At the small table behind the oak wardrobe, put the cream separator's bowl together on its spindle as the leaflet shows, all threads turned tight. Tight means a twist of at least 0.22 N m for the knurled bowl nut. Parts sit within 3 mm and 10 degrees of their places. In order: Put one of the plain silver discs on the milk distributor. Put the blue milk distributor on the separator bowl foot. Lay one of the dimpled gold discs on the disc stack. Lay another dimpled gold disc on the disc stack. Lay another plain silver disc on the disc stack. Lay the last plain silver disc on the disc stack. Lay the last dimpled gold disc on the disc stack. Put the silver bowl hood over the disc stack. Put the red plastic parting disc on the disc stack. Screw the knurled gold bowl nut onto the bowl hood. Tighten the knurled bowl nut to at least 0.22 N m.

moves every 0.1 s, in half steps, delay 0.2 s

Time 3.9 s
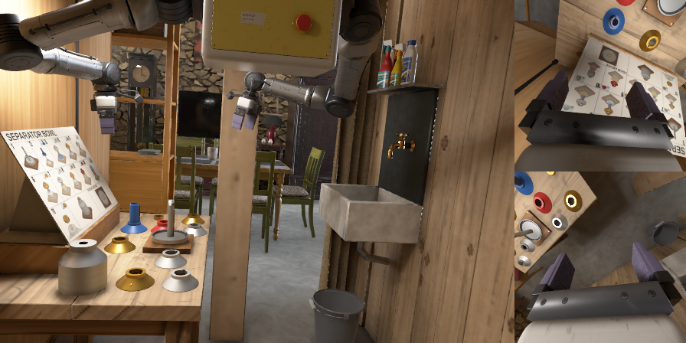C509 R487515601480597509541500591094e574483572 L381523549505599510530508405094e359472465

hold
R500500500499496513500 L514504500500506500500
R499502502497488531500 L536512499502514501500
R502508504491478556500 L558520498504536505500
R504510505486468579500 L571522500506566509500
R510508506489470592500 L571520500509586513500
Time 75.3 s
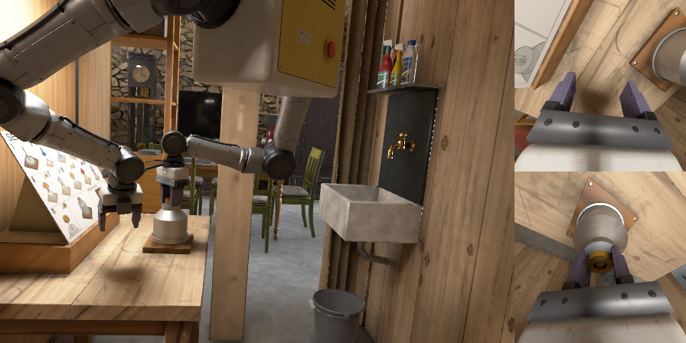C509 R441572518500600500440500580036e521537531 L414581483482594529585500552073e386499406

R500498500500458500500e496486533
R500500500500408500500
R499500502500386500500
R500500500500382500500e485464566
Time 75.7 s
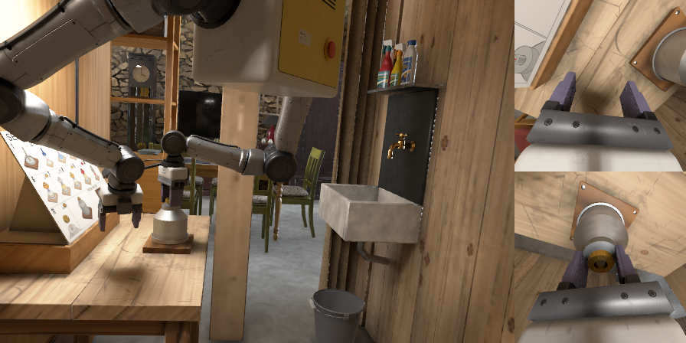C509 R441572518500600500424500565046e520535535 L414581483482594530585500552073e386499406

R501500498500384500500
R500498500498384499500
R500498500498384499500
R499500502500384500500e477458547
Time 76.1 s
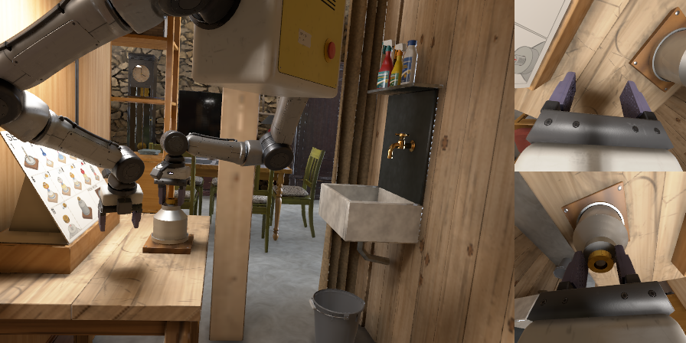C509 R441572518500600500404500472046e517527548 L414581483482594530585500552073e386499406

R500500500500384500500
R500500500500384500500
R500500500500384500500
R500500500500384500500
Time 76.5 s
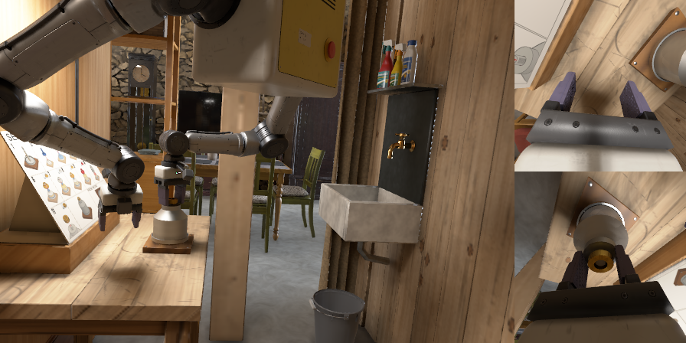C509 R441572518500600500451500413046e512519557 L414581483482594530585500552073e386499406

R500498500501382498500e472460530
R500498500501384498500
R497500501498384499500
R500500500498384499500
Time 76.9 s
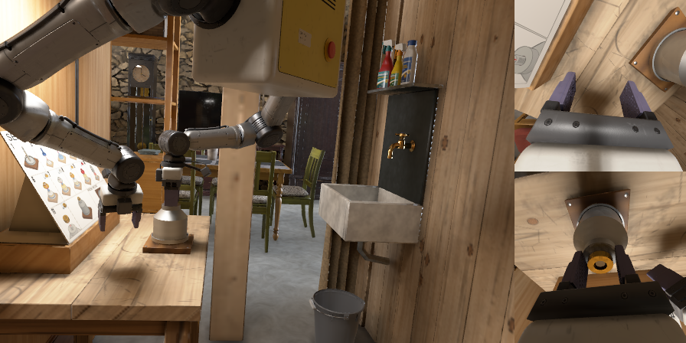C509 R441572518500600501545501411046e507510564 L414581483482594530585500552073e386499406

R500498500500384500500
R500500500500382500500
R500500500500382500500e471460517
R498500499500384500500
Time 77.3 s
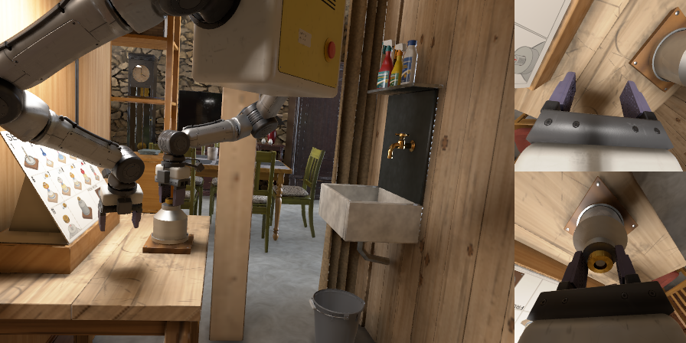C509 R441572518500600500598500478046e502503568 L414581483482594530585500552073e386499406

R498498499500384500500
R500500500500384500500
R500500500500384500500
R500500500500384500500
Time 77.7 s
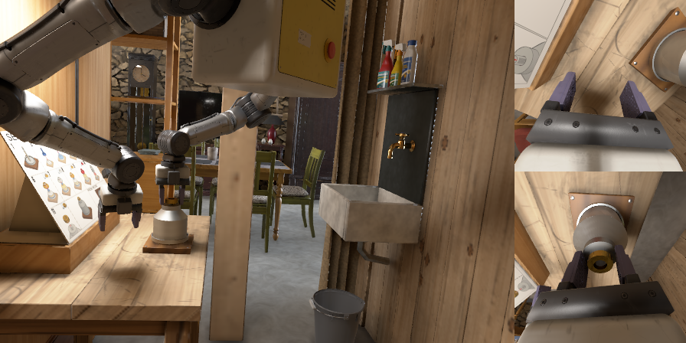C509 R441572518500600500579500561046e496495570 L414581483482594530585500552073e386499406

R500498500501384498500
R500498500501390498460
R500500500500428500460
R500500500500470500460
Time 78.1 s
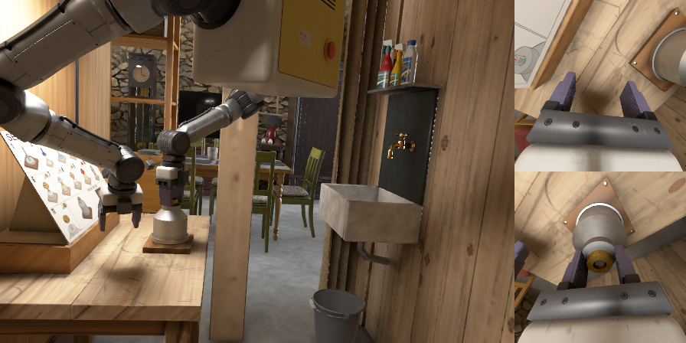C509 R441572518500600500516500599046e490488571 L414581483482594530585500552073e386499406

R500500500500492500500
R500500500500498500462
hold
hold
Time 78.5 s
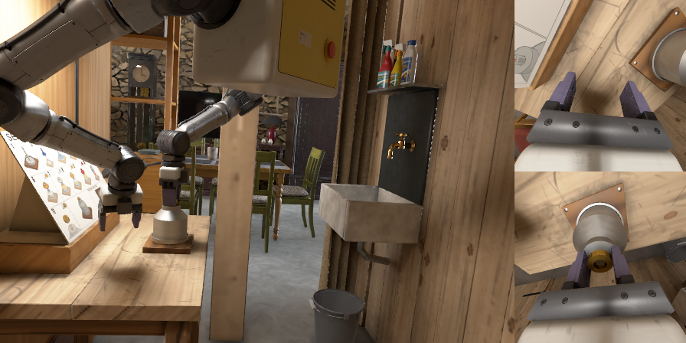C509 R441572518500600500502500600036e489487571 L414581483482594530585500552073e386499406

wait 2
R500500500500550500500e509510501
R500500500500598500500
R500500500500616500500
R500500500500616500500
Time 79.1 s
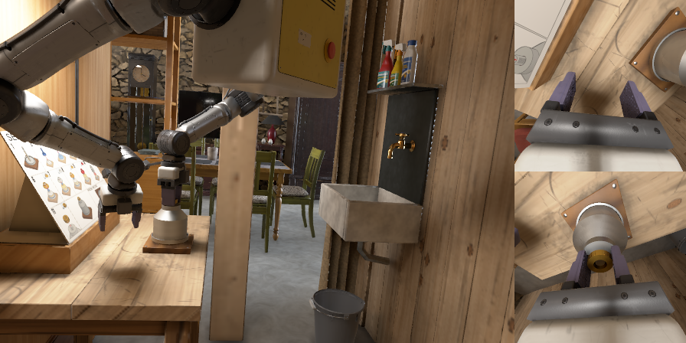C509 R441572518500600500538500593035e491490571 L414581483482594530585500552073e386499406

R500500500500616500500
R500500500499618502500
R500500500500618500500
R500500500500616500500e524530489
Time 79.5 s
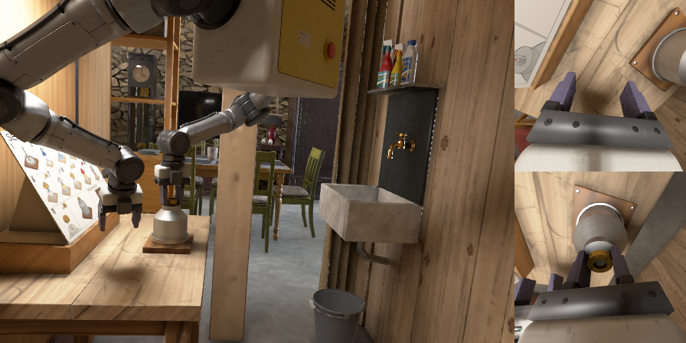C509 R441572518500600500598500519035e497498570 L414581483482594530585500552073e386499406

R500500500500616500500
R502500501500618500500
R502500501500618500500
R502500501500616500500
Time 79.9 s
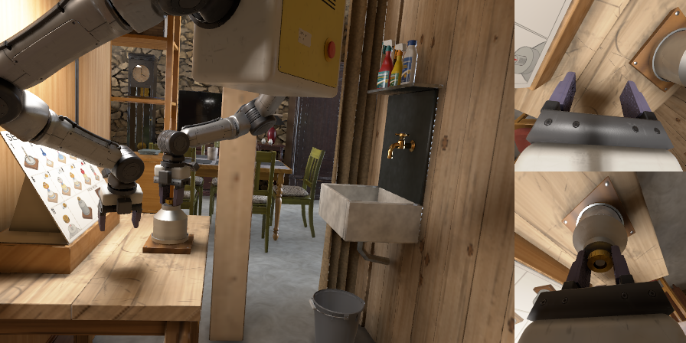C509 R440572518500600500577500437035e503505567 L414581483482594530585500552073e386499406

R502500501500616500500
R502500501500618500500e522532481
R502500501500618500500
R502500501500616500500
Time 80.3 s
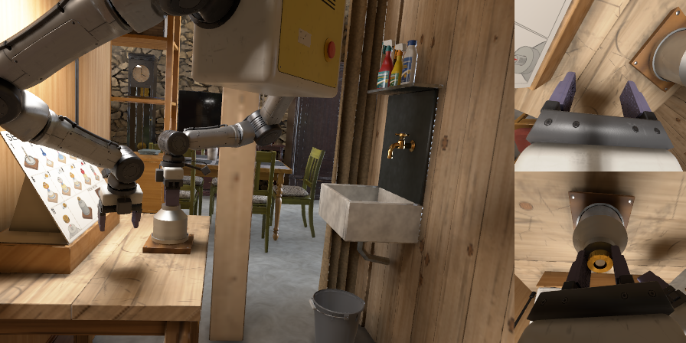C509 R440572518500600500511500401035e508513562 L414581483482594530585500552073e386499406

R502500501500618500500
R502498501500618500500
R502498501500616500500
R500498500500616500500e519534462
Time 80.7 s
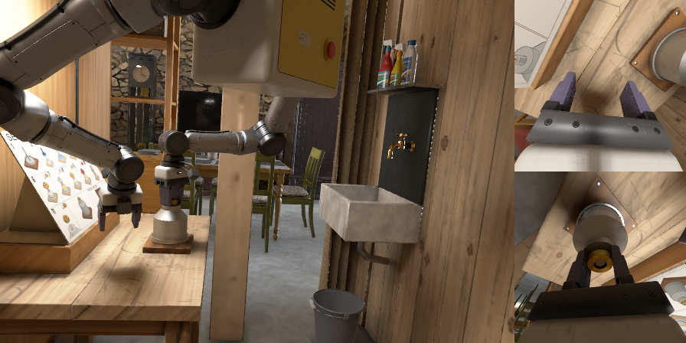C509 R440572518500600500431500428035e513521555 L414581483482594529585500552073e386499406

R500498500500618500500
R500498500500616500500
R500498500500616500500
R500498500500616500500e516534444
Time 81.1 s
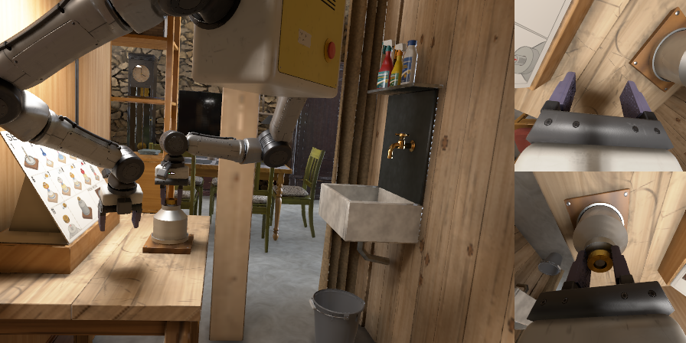C509 R440572518500600500402500518035e518529545 L414581483482594529585500552073e386499406

R500498500500618500500
R500498500500610500510
R500498500500570500500
R500498500500520500500e501502494
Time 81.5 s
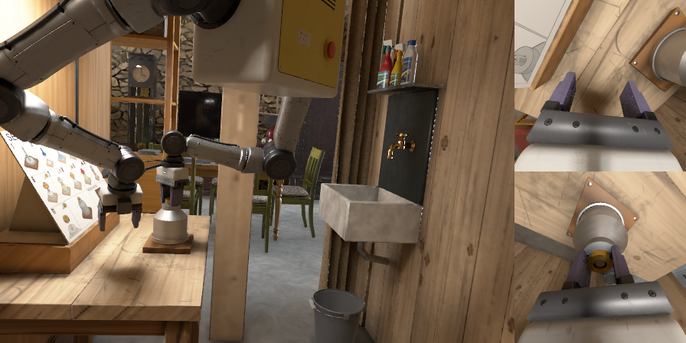C509 R440572518500600500441500580035e520537532 L414581483482594529585500552073e386499406

R500498500500456500500
R500498500500406500500
R500498500500384500500e488466568
R500500500500382500500
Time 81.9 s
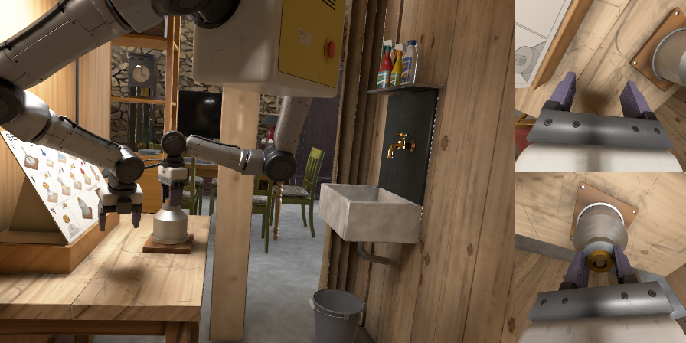C509 R441572518500600500417500556045e520535536 L414581483482594530585500552073e386499406

R500500500500384500500
R500500500498384499500e479460556
R500500500498384499500
R499500502500384500500
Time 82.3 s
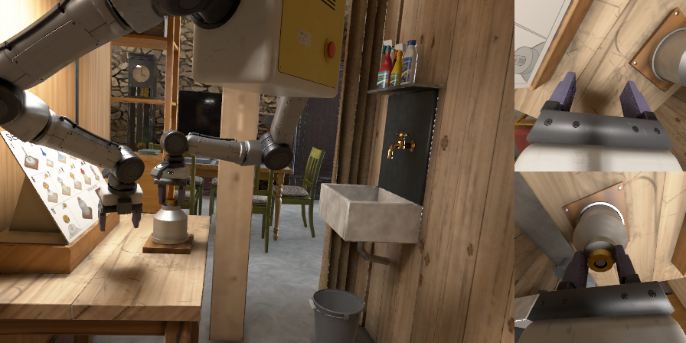C509 R441572518500600500402500482045e516527549 L414581483482594530585500552073e386499406

R500500500500384500500
R500498500500384500500
R500498500498384499500e475458536
R500500500498384499500
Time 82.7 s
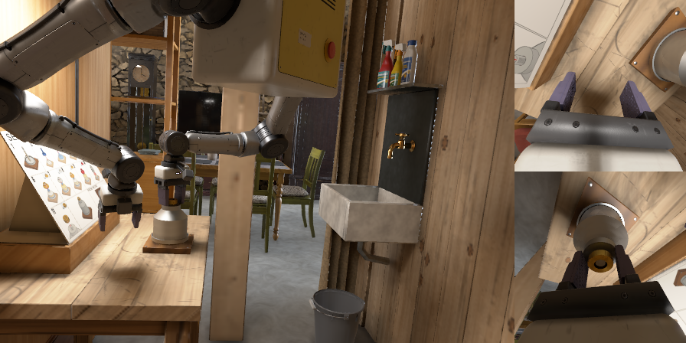C509 R441572518500600501451500413045e512519557 L414581483482594530585500552073e386499406

R500500500500384500500
R500500500500384500500
R500498500500384500500
R498498499500382500500
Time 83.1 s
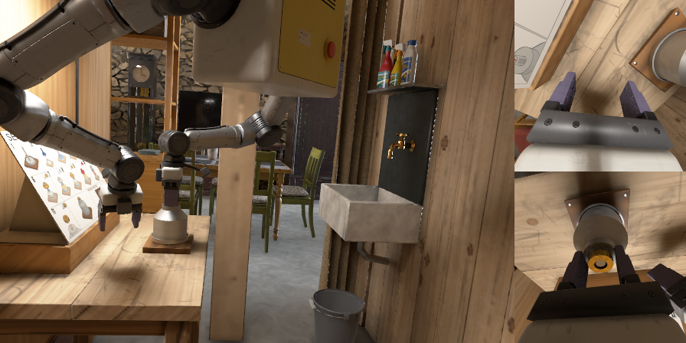C509 R441572518500600500545500411045e507511564 L414581483482594530585500552073e386499406

R498500499500382500500e471460520
R500500500500384500500
R500500500501384498500
R500500500501384498500
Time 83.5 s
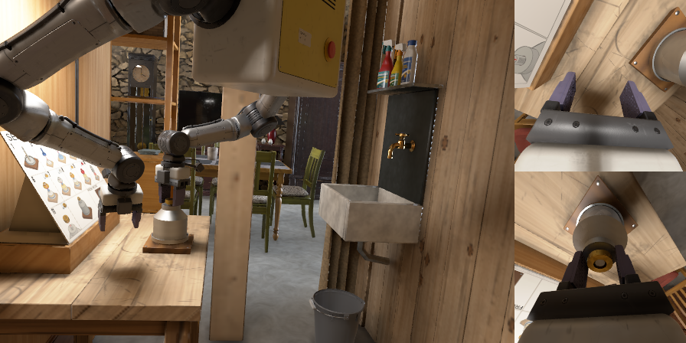C509 R441572518500600500598500478045e501502568 L414581483482594530585500552073e386499406

R500498500500384500500
R500498500500384500500
R500500500500384500500
R500500500500392500460e470464507
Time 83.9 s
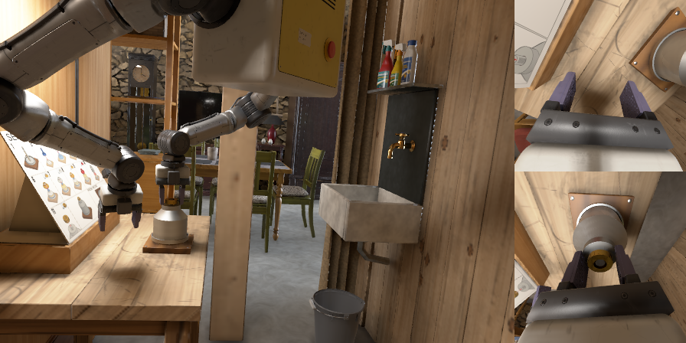C509 R441572518500600501579500561045e496495570 L414581483482594530585500552073e386499406

R500500500498428499460
R500500500498468499460
R500500500
R500500500500498500461
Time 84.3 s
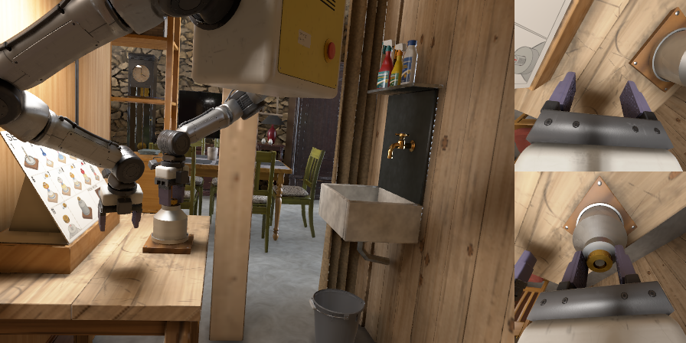C509 R441572518500600500546500589040e491490571 L414581483482594530585500552073e386499406

hold
hold
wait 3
R500498500502550501500
R500498500502598501500
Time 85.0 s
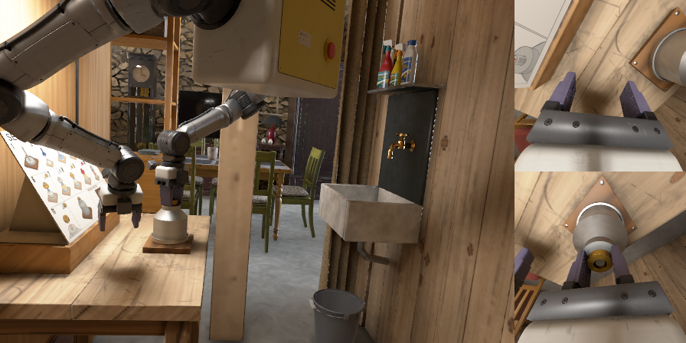C509 R441572518500600500545500589035e491490571 L414581483482594530585500552073e386499406

R500498500500616500500
R500498500500618500500
R500498500500616500500
R500498500500616500500
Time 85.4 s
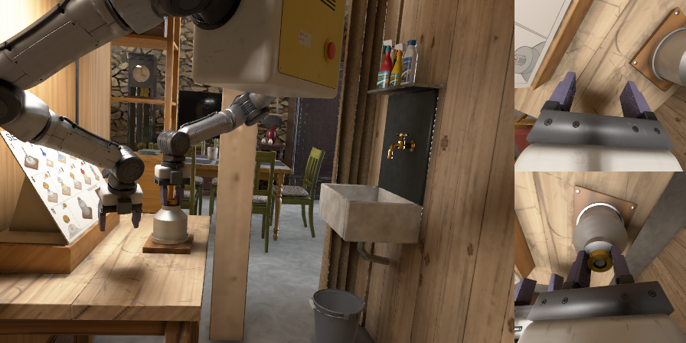C509 R441572518500600500595500530035e497497570 L414581483482594530585500552073e386499406

R502498501500618500500e524530489
R502498501499618502500
R502498501499618502500
R502498501500618500500
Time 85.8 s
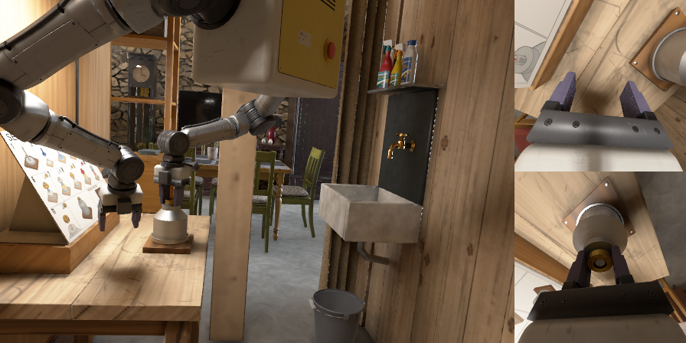C509 R440572518500600500577500437036e502505567 L414581483482594530585500552073e386499406

R502498501500616500500
R502498501500616500500
R502498501500618500500e522532476
R502498501500618500500
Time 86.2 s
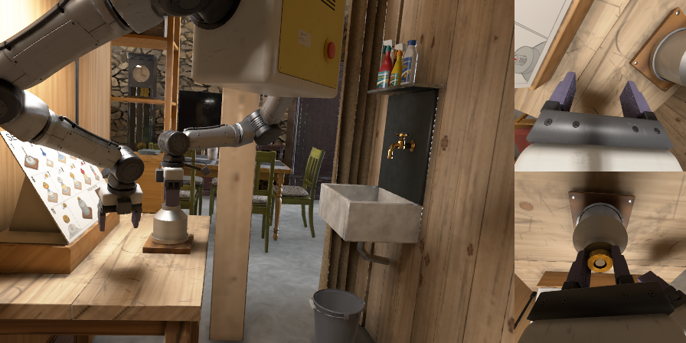C509 R440572518500600500512500401035e508513562 L414581483482594529585500552073e386499406

R502498501500616500500
R502498501500616500500
R502498501500616500500e521536466
R500498500500618500500
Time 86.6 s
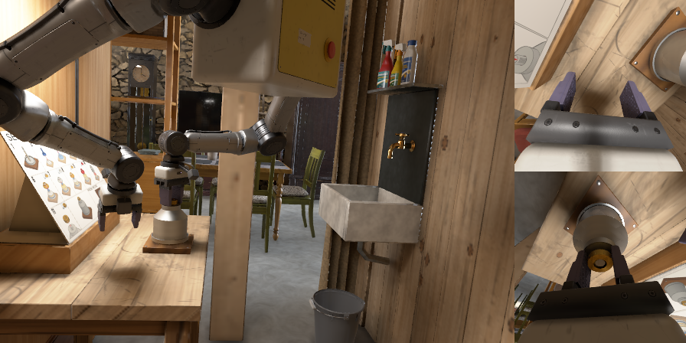C509 R440573518500600500431500428035e513521555 L414581483482594529585500552073e386499406

R500498500500618500500
R500498500500616500500e520536453
R500498500500616500500
R500498500502618501500
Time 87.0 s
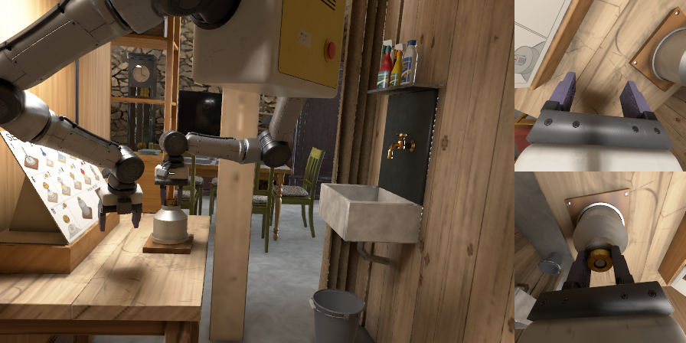C509 R440573518500600500400500507035e517529546 L414581483482594529585500552073e386499406

R500498500502616501500e515534439
R500498500499608502510
R500498500499570502500
R500498500500520500500
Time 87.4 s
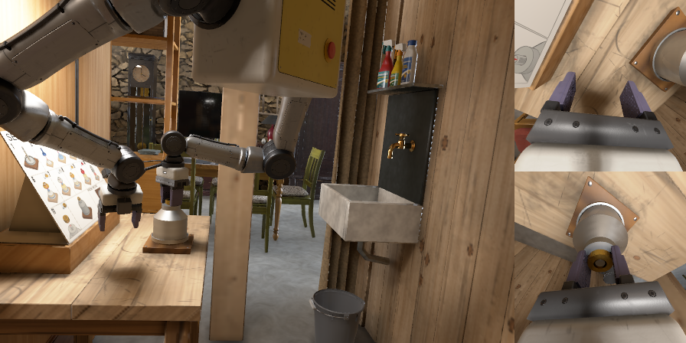C509 R441573518500600500440500580036e520536532 L414581483482594529585500552073e386499406

R500498500500458500500e494486532
R500498500500408500500
R501498503500386500500
R500500500500382500500e486462564
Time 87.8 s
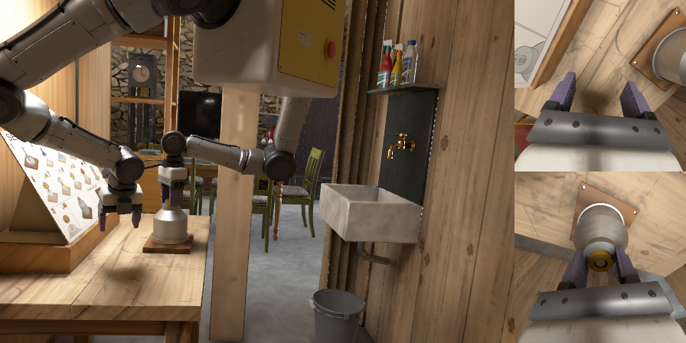C509 R441572518500600500417500556046e520534537 L414581483482594530585500552073e386499406

R501500498500382500500
R500500500500382500500
R500500500498384499500
R500500500498384499500e477458547
